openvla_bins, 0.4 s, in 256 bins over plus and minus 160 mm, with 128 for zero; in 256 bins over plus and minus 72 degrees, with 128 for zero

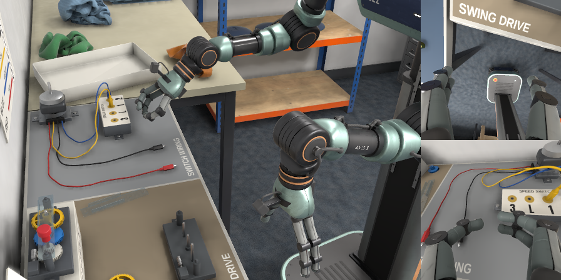R -185 -68 1273, -70 71 6, -41 -47 78, 21, tips 0 -20 130, 12 18 131, -12 18 131. L 145 191 893, -1 83 56, -46 -50 73, 126, tips 0 75 145, 12 -74 147, -12 -74 147. Base. Camera 724, 1 -83 -56

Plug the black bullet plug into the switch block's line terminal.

149 159 104 151 152 94 43 128 128 128 128 128 128 128 128 128 128 128 128 128 128 128 255 128 128 128 128 128 128 128 128 128 128 128 128
